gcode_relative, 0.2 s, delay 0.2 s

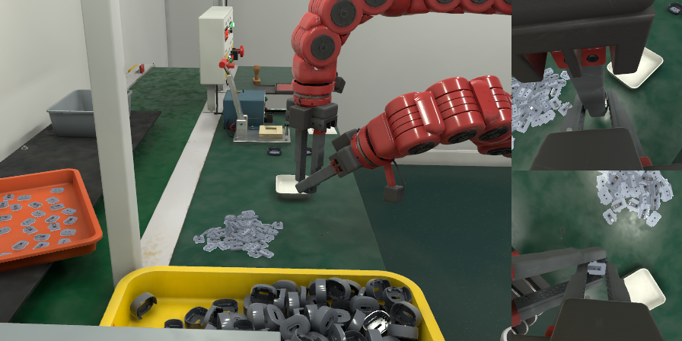R 630 88 83, 1 -1 -100, 76 -65 1, 22. L 628 91 71, 59 -49 -64, -65 -76 0, 26. Camera 692 941 450, 3 -92 -39, -100 -4 1

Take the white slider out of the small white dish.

T1 G91 G1 X0.4 Y-0.1 Z0.4 A0.0 B0.0 C0.0 S36.8
T2 G91 G1 X0.0 Y0.0 Z0.0 A0.0 B0.0 C0.0 S0.0
